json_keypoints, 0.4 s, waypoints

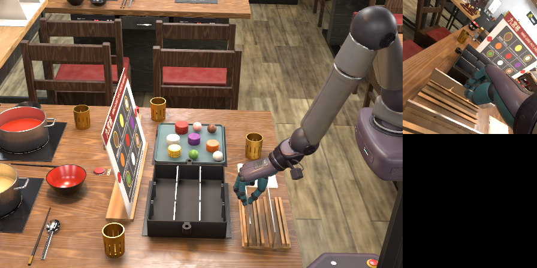R 484 151 90, 13 0 -99, 99 0 13, 0, tips 15 39 123, 23 53 125, 6 53 124, -10 41 57, -22 41 52. Base. Camera 646 1340 1060, -2 -84 -54, -100 1 3
{"arm": {"points": [468.2, 150.9, 208.5, 473.8, 151.0, 88.3, 493.7, 150.9, 90.8], "thumb": [14.7, 39.5, 123.4], "index": [23.0, 52.8, 125.3], "middle": [5.6, 53.3, 124.4], "ring": [-9.8, 40.6, 57.2], "little": [-21.5, 40.7, 52.1]}, "base": [0.0, 0.0, 0.000]}

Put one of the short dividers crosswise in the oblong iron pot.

{"arm": {"points": [495.1, 145.7, 259.9, 501.0, 146.0, 139.6, 520.8, 147.7, 142.2], "thumb": [16.0, 51.4, 119.1], "index": [21.6, 46.1, 122.7], "middle": [5.4, 48.2, 121.9], "ring": [-9.8, 41.2, 56.6], "little": [-21.2, 40.7, 52.0]}}
